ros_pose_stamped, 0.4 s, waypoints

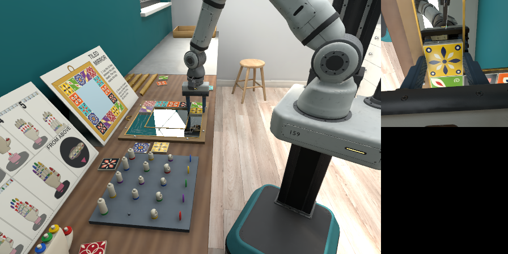R 70 -469 28, -1 0 -100, 48 -88 -1, 55. Base. Camera 822 42 502, -69 -50 -53, -57 82 -3
pose: {position: {x: 0.0703, y: -0.4686, z: 0.0276}, orientation: {x: -0.969, y: -0.247, z: 0.002, w: 0.003}}
gripper: {position: 0.0549}
base: {forward: 0.0000, left: 0.0000, turn_left: 0.000}

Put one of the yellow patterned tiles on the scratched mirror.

pose: {position: {x: 0.0702, y: -0.4683, z: 0.0274}, orientation: {x: -0.969, y: -0.247, z: 0.002, w: 0.003}}
gripper: {position: 0.0659}
base: {forward: 0.0002, left: 0.0000, turn_left: -0.001}
